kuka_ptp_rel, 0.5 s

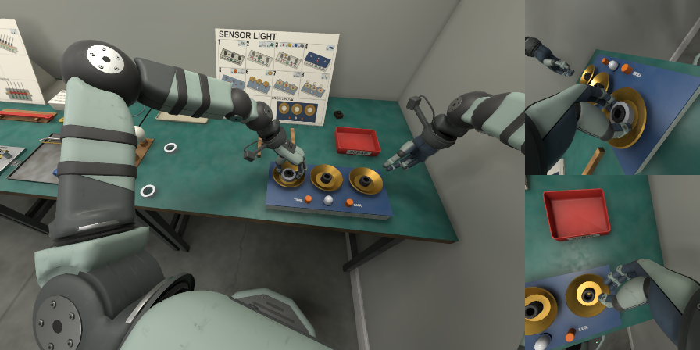R joints 130 6 7 71 -2 -58 45, 578 -159 102, -42 55 -72, 58 -45 -68, 15, tips 12 25 104, 20 53 105, 5 53 105, -8 34 56. L joints 125 30 37 100 11 -31 -91, 491 91 50, 1 -1 -100, -9 100 -1, 33, tips 16 -15 105, 19 -62 105, 4 -59 105, -8 -35 48. Torso joints 623. Base. Head 22 54. Camera 123 28 546, 54 22 -81, 37 -93 0

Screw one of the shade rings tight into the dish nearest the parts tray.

R: PTP_REL {A1 -0.04, A2 -0.04, A3 0.02, A4 -0.06, A5 0.01, A6 -0.03, A7 0.02}
R: GRIP(15.4)
L: PTP_REL {A1 0.61, A2 0.24, A3 -0.07, A4 0.12, A5 0.15, A6 -0.48, A7 0.11}
L: GRIP(39.4)
L: SET_thumb({thumb_x 4.9, thumb_y 29.7, thumb_z 7.2})
L: SET_index({index_x 1.0, index_y -18.6, index_z 3.3})
L: SET_middle({middle_x -0.7, middle_y -13.6, middle_z 3.4})
L: SET_ring({ring_x 0.0, ring_y 0.2, ring_z 0.3})
